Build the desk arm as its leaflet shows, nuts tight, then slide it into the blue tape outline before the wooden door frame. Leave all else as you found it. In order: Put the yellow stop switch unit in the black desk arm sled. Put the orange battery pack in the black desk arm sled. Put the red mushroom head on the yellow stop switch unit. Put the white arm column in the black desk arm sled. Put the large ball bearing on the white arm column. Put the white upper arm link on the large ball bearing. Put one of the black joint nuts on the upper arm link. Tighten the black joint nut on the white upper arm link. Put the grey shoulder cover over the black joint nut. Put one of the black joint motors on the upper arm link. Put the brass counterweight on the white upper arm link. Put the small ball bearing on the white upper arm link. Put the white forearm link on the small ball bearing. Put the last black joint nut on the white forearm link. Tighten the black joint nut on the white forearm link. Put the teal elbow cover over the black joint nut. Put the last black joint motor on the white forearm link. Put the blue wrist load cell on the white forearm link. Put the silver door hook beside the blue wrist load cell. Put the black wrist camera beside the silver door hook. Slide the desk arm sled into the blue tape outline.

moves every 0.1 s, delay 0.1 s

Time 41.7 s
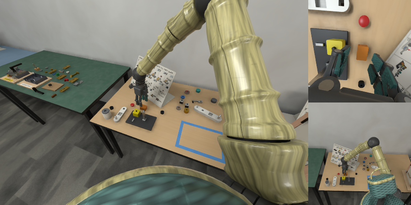C545 R480655403500600500547501588056e547507357 E484545

R502519504501490500500e501515509
R500515501
R499508500500500500497
R500502500500500500500
hold
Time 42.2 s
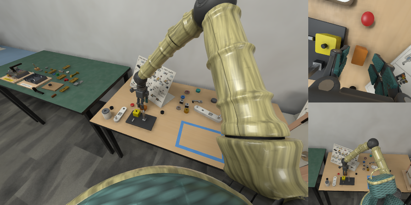C545 R481662404500600500538500592057e547512360 E484545

hold
hold
hold
R500508499
R501515498
R501517498
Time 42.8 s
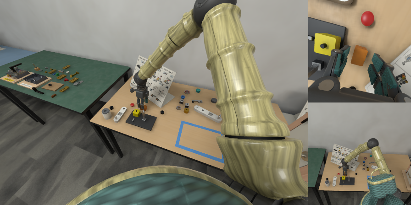C545 R481664403500600500538500592057e546514361 E484545

R500514500
R500509500
hold
hold
R500499499500501500488
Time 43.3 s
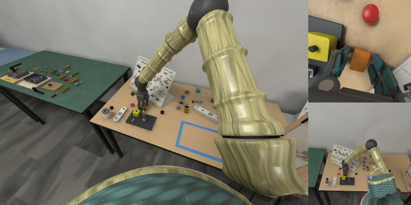C545 R481669403500600500538500592057e544516362 E484545

hold
hold
hold
R500500500500500500481
hold
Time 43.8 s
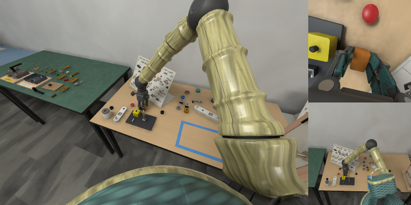C545 R481669403500600500539500592042e544516362 E484545

hold
hold
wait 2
R500492500
R499484499
R499472498500502499500
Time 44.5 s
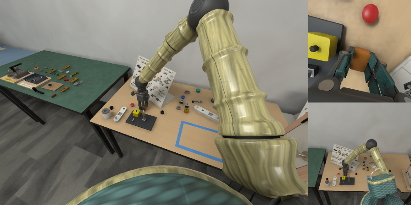C545 R482667403500600500539500592035e545514361 E484545

R498464495500506499500e508477487
R493464488500515500500
R491471480500525500500
R488483477500531500500
R487492476499532500500
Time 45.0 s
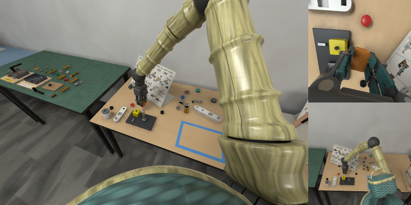C545 R478651397500600501564500577035e540499351 E484545

R488497477499532500500
R489498478499532500500
R489497476500532500500
R488496476500532500500e470486478
R488496476500532500500
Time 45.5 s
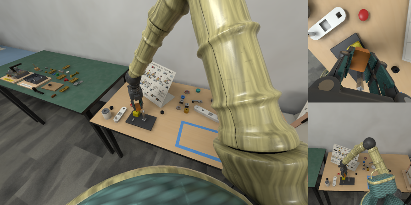C545 R472649384500600500597500525035e522490339 E484545

R489499477499531501500
R489505478499529501500
R490512481500526500500
R493521487500518500500
R496526493500510500500
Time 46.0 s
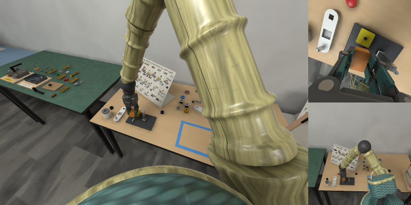C545 R466652373500600500596500471035e506489330 E484545

R499523498
R500516499500501500500
R500507499
hold
hold
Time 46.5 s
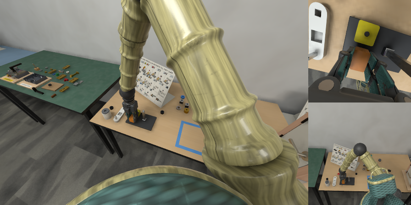C545 R466661371500600500594500465035e501494333 E484545

hold
R500500500
R499501501
R498503502
R499505501
R500505500
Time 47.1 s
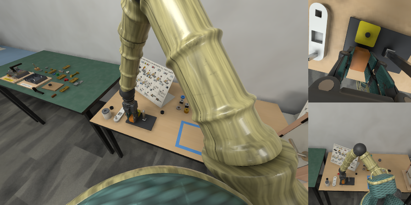C545 R465662372500600500594500465035e500495333 E484545

R500505499
R500506500500500500500
R500507500
R500507500
R500507500
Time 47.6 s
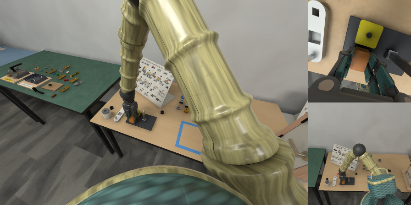C545 R465665372500600500594500465035e500497335 E484545

hold
R501505500
R501504500
hold
hold
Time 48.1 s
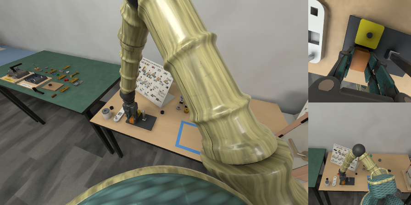C545 R465665372500600500594500465035e499497335 E484545

R500502500
R500501500500500500515
R500501500500500500511
hold
hold
hold
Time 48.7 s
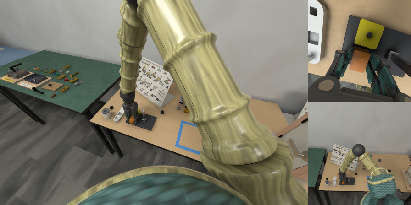C545 R465666372500600500594500465046e499498335 E484545

hold
R500493500
R500485501
R499475507500500500504e516486497
R498471516499500500503e520487499
